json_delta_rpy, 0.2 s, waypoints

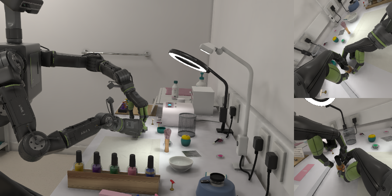R 555 -48 20, 25 78 -58, 97 -21 14, 23, tips 14 28 124, 22 67 125, 6 65 125, -10 43 56, -22 42 51. L 555 -37 58, 1 1 -100, -73 68 0, 26, tips 15 -26 125, 24 -67 125, 6 -67 125, -10 -41 66, -22 -39 60. Base. Camera 419 -1368 455, 13 97 -21, 99 -13 3

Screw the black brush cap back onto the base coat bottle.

{"right": {"position": {"x": 0.2, "y": -0.1, "z": -1.8}, "rotation": {"roll": -0.1, "pitch": 0.0, "yaw": -0.1}, "grip": 0.09, "thumb": {"thumb_x": 1.0, "thumb_y": 29.2, "thumb_z": -11.2}, "index": {"index_x": -1.0, "index_y": -19.0, "index_z": -6.8}, "middle": {"middle_x": 0.1, "middle_y": -12.0, "middle_z": -4.7}, "ring": {"ring_x": -0.1, "ring_y": 0.3, "ring_z": -0.2}, "little": {"little_x": 0.6, "little_y": -0.9, "little_z": 0.8}}, "left": {"position": {"x": -0.4, "y": -1.7, "z": 0.6}, "rotation": {"roll": -0.3, "pitch": 0.3, "yaw": 21.4}, "thumb": {"thumb_x": -0.3, "thumb_y": -0.2, "thumb_z": -0.5}, "index": {"index_x": 0.0, "index_y": 0.1, "index_z": 0.0}, "middle": {"middle_x": 0.7, "middle_y": -0.4, "middle_z": 0.1}, "little": {"little_x": 0.2, "little_y": 0.0, "little_z": 0.1}}, "base": {"forward": 0.0, "left": 0.1, "turn_left": 0.0}}
